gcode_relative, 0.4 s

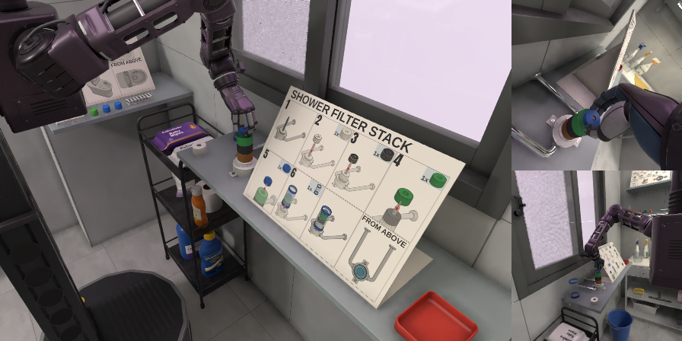R 456 -206 134, 0 0 -100, 4 -100 0, 22, tips 13 22 104, 20 57 106, 5 57 105, -9 34 53, -17 32 48. Base. Camera -27 -880 587, 50 64 -58, 79 -61 -1

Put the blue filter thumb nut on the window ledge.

G91 G1 X0.1 Y0.3 Z-0.9 A0.3 B-0.3 C41.5 S7.6
M100 (ring) 0.1 -0.1 -0.9
M100 (little) -0.6 -0.2 -1.8
